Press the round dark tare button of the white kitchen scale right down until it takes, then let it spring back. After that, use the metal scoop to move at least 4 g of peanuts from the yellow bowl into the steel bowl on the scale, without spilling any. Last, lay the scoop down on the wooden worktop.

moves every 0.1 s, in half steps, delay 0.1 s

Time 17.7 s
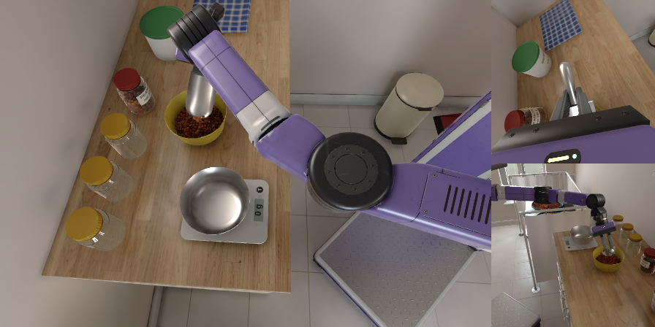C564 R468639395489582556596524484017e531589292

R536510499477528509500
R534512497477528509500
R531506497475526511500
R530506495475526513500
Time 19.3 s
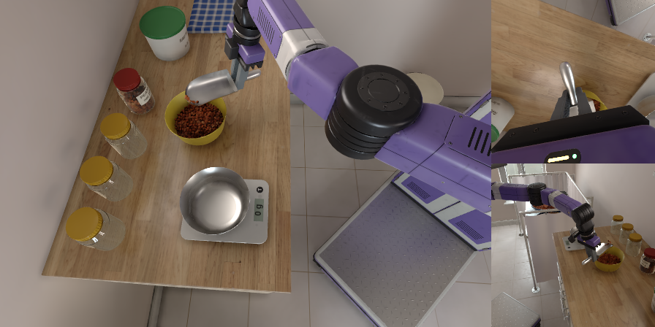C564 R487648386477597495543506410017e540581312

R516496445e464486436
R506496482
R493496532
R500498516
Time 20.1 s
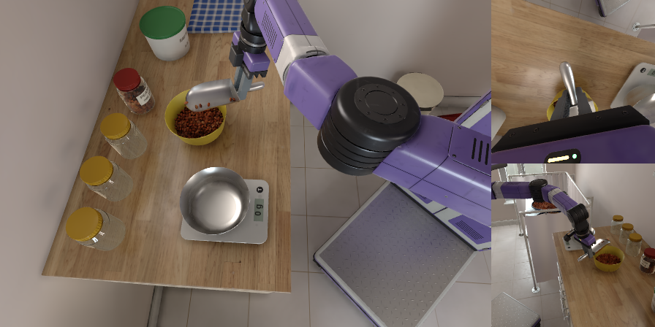C564 R488648380475596490539500408017e539580311

hold
hold
hold
R503496500
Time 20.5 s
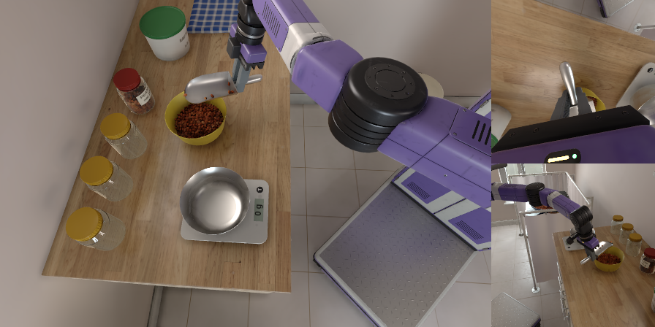C564 R487648384475596489539500408017e541580314

hold
hold
R502496499
hold
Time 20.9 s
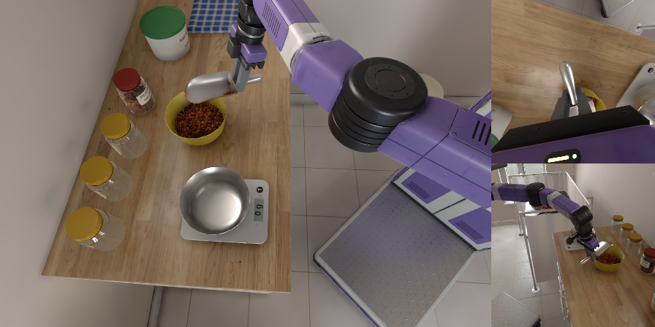C564 R487648384475596490539500408017e541580314

hold
hold
R501496504507494499500
R500494513516488497500
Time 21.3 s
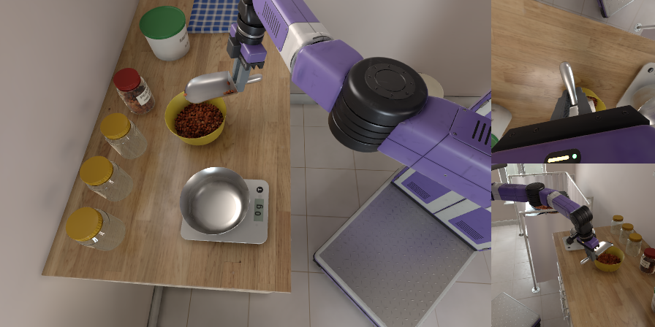C564 R487648384475596490539500408017e541580314

R499492517522484495500
R497492521526480494500
R492492522528476492500
R491490521526476491500e490498482
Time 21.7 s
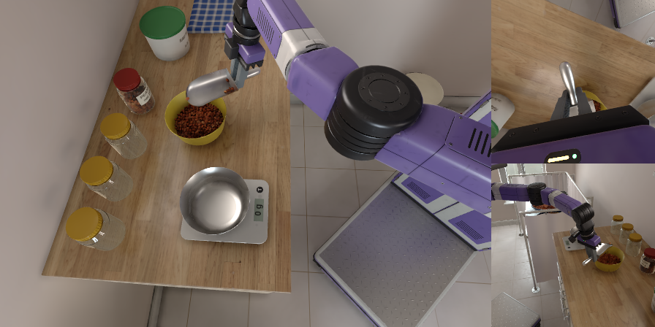C564 R486648388479598501550512414017e539581310

R491488521526476491500
R486486517523474491500
R484486516522472489500
R484488516522472489500
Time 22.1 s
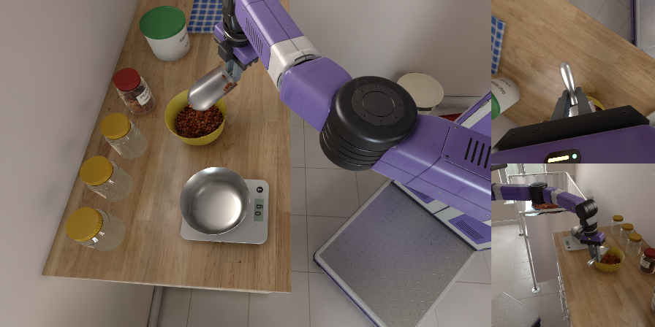C564 R483646392484597517567523429017e537582307

R483486511522474489500
R482484510522474489500
R480484507523474491500
R478486505523474491500
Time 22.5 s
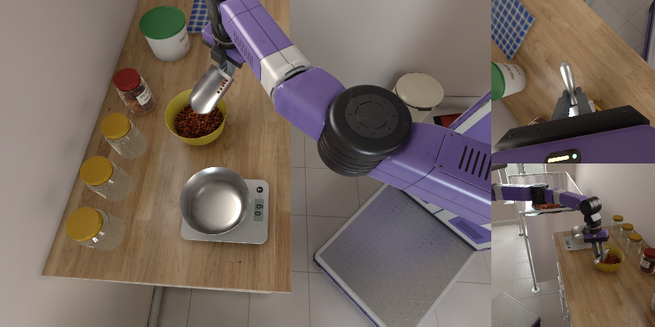C564 R479644396488594532583527452017e535584303

R475484505522472492500
R474484506520472493500
R470482505520470493500
R467482502518468493500
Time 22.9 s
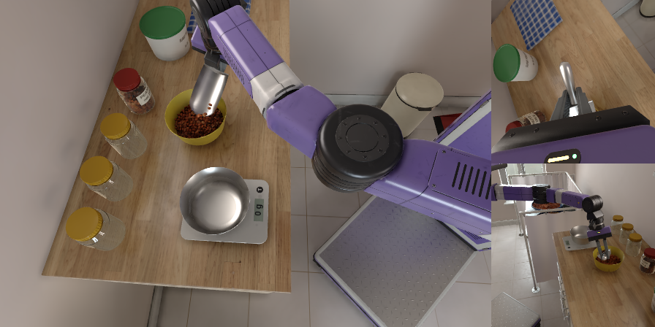C564 R474641397486589543592527472017e533586299

R466482500516468494500
R465482498516468494500e494496487
R465484496516468494500
R465484493515468493500
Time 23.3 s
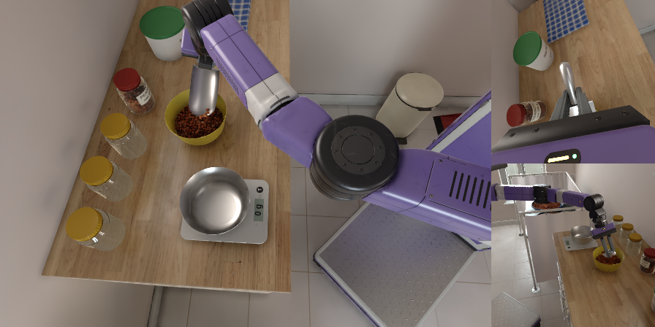C564 R466638397480584550597524499017e532586296

R464486491515468493500
R463486487515468493500
R463488484514468491500
R465490483514468491500
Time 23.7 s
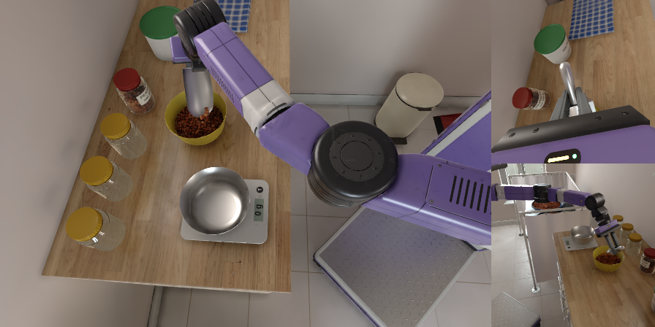C564 R457636395472580553595517525017e531587293

R465492480514468491500
R465490474514468491500
R468488472515468493500
R473486471516468497500e488496455
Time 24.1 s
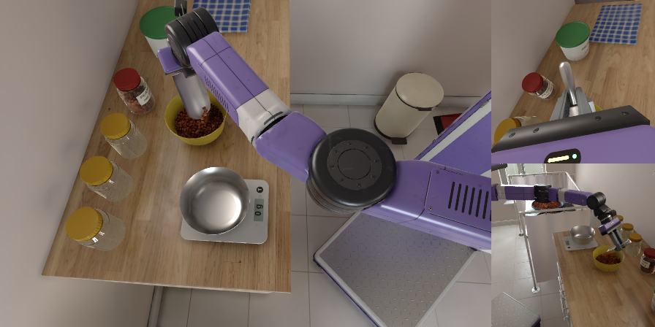C564 R449635391464577553587506549017e530588291

R480482473518470506500
R482478476519474513500
R483478483520478517500
R483474489521480522500
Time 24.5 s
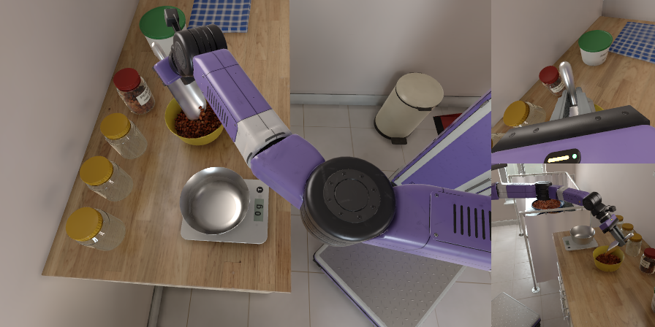C564 R443632385450568553573501568017e527588279

R488474489522482523500
R495476491523486525500
R501476489523488527500
R507478486522488529500
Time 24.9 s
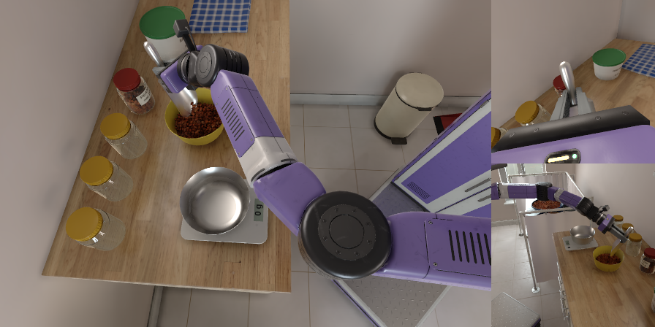C564 R440627383431546555563501578017e526597268

R513482484523490530500
R514484486523494530500
R514486486518496524500e519572482
R512490490513496518500e517552489
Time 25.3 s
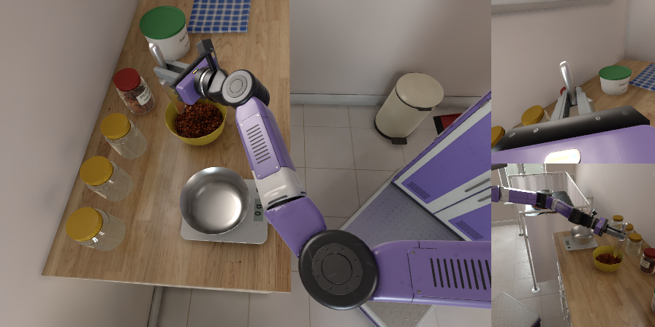C564 R442624380421524556558501581017e529611263

R508494494506498510500
R503498497
hold
hold
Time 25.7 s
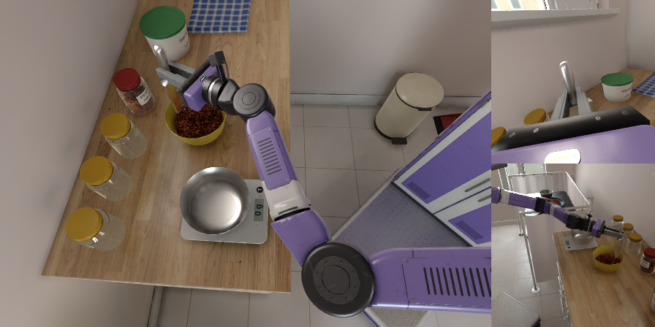C564 R443623379418514556557501582017e531618261

hold
hold
hold
hold
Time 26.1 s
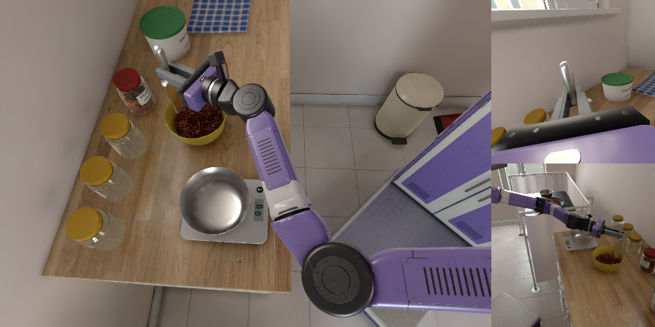C564 R443624379418514556557501582017e531618262

hold
hold
hold
hold
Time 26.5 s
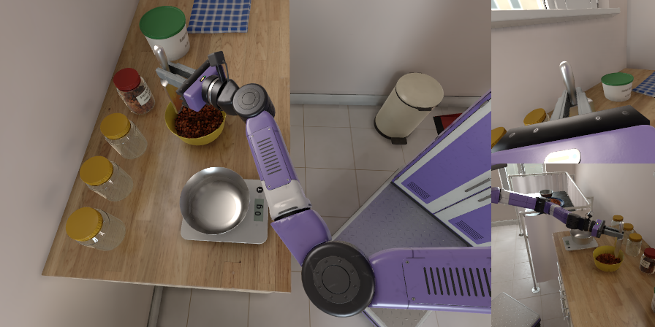C564 R443624379418514556557501582017e531617262

R509498495506498508500
R518502487513498518500
R527512482518498524500
R532522479520498527500
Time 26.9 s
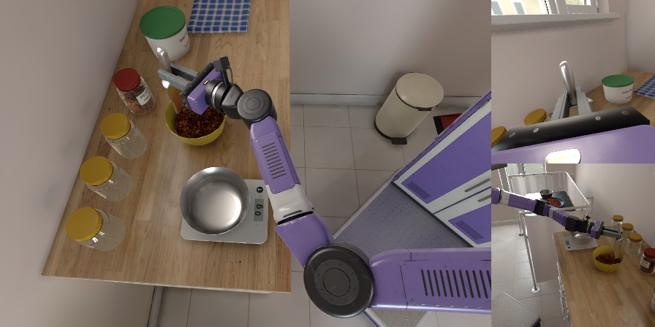C564 R446624377417504556556501583017e536630260

R527532480516498525500e564600504
R523538483512498521500e555576506
R524530485e540550498
R528516484503500503500
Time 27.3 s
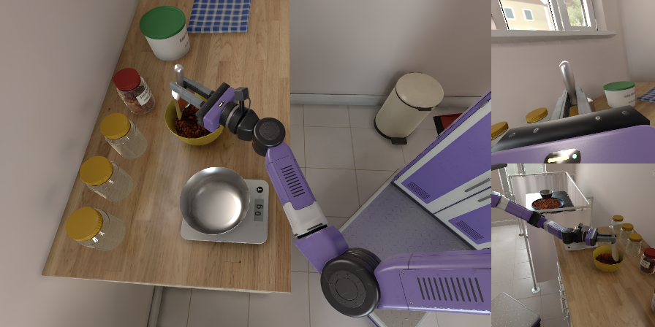C564 R450631374417486555555501584017e546644261

R529506481
R527502482
R525500484
R525500484499500498500
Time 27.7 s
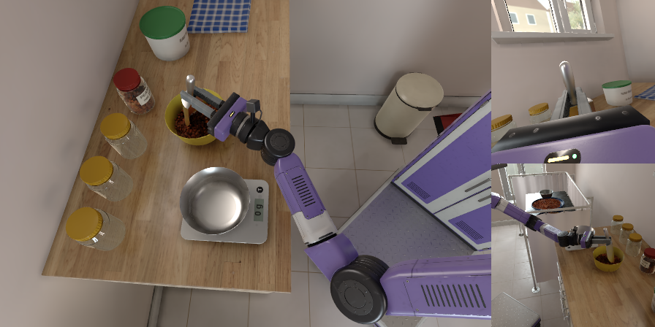C564 R456634370418484554555500583017e551650257

R525498484497500497500
R518496487498500494500
R497494503491500486500
R474492519485500479500e436426499
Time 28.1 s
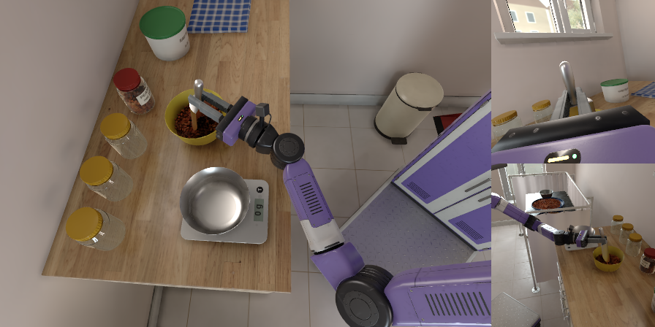C564 R461634367417487554555500584017e553651253

R462494529481500471500
R458496531479500468500
R459498529477502467500
R465498527479504468500
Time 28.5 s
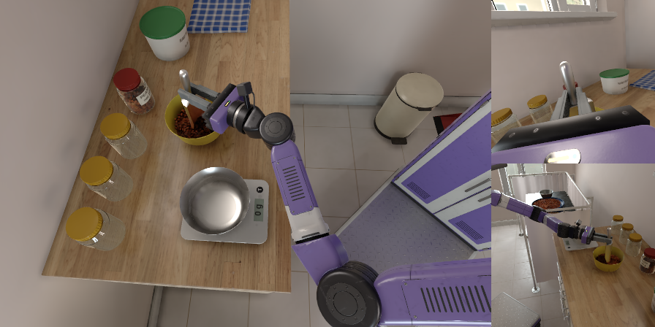C564 R453634372417510554555500584017e539633255

R468498527479506468500
R469500526477508470500e463386539
R472500526477510470500
R478500527477510470500
